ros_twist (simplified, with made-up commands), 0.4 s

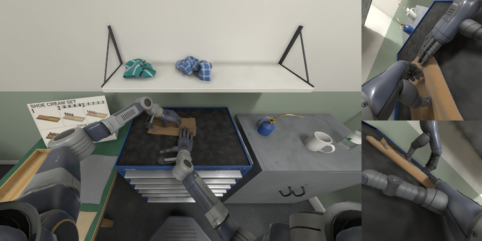R 508 -8 925, 45 -5 -89, 89 -5 45, 96, tips 122 2 33, 27 145 95, 4 154 101, -18 145 97, -40 123 85. L 613 58 987, 23 -5 -97, -3 100 -5, 55, tips 15 -12 124, 21 -82 125, 4 -82 126, -12 -83 122, -28 -85 109. Base. Head 0 46. Camera 114 1 1549, 70 0 -72, 0 -100 0

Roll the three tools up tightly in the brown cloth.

right_twist: {linear: {x: 0.000, y: 0.000, z: 0.000}, angular: {x: 0.00, y: 0.00, z: 0.00}}
right_gripper: {position: 0.096}
right_thumb: {thumb_x: 0.000, thumb_y: 0.000, thumb_z: 0.000}
right_index: {index_x: 0.000, index_y: 0.000, index_z: 0.000}
right_middle: {middle_x: 0.000, middle_y: 0.000, middle_z: 0.000}
right_ring: {ring_x: 0.000, ring_y: 0.000, ring_z: 0.000}
right_little: {little_x: 0.000, little_y: 0.000, little_z: 0.000}
left_twist: {linear: {x: 0.001, y: 0.001, z: -0.015}, angular: {x: 0.02, y: 0.03, z: 0.01}}
left_gripper: {position: 0.056}
left_thumb: {thumb_x: 0.000, thumb_y: 0.000, thumb_z: 0.000}
left_index: {index_x: 0.000, index_y: 0.000, index_z: 0.000}
left_middle: {middle_x: 0.000, middle_y: 0.000, middle_z: 0.000}
left_ring: {ring_x: 0.000, ring_y: 0.000, ring_z: 0.000}
left_little: {little_x: 0.000, little_y: 0.000, little_z: 0.000}
cmd_vel: {linear: {x: 0.000, y: 0.000}, angular: {z: 0.000}}
head: {pan: 0.00, tilt: 0.00}
